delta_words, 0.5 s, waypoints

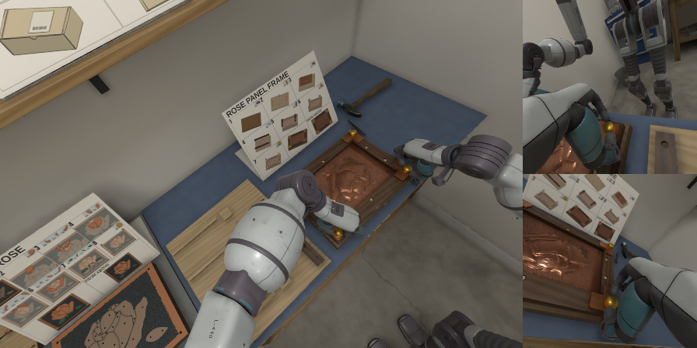R 371 761 445, 0 100 6, -38 -5 92, 15, tips 24 32 134, 26 81 135, 9 55 79. L 115 760 240, 4 100 -2, -98 4 19, 15, tips 25 -33 133, 26 -81 135, 9 -56 78. Base. Camera 1607, -14 84 53, 99 16 0

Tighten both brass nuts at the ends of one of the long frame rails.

R left 2 up 1 away 1 tipnear 1 ccw 42 tipleft 1 close 1t500501500i499502501m500499512 L left 3 up 1 away 1 tipaway 1 ccw 42 close 1t499500500i500499500m500501507 B500500500
